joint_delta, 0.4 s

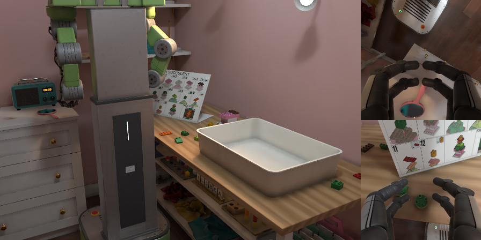R joints -47 -47 57 73 68 156 -37, 274 -220 63, 12 -80 -59, -99 -15 0, 48, tips 18 -32 146, 18 32 147, -18 32 147, -18 -31 146. L joints -5 -49 46 118 115 153 61, 271 181 119, 0 0 -100, -51 86 0, 4, tips 18 10 131, 18 -11 130, -18 -10 131, -18 10 131. Torso joints 729. Base. Camera -1651 483 627, 85 -44 -30, -46 -89 -1

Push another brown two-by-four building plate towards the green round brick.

R530531481498513465498493t500505500i500494500m500494500r500505500 L500500500499500500499501t500501500i500500500m500500500r500501500 B500500500
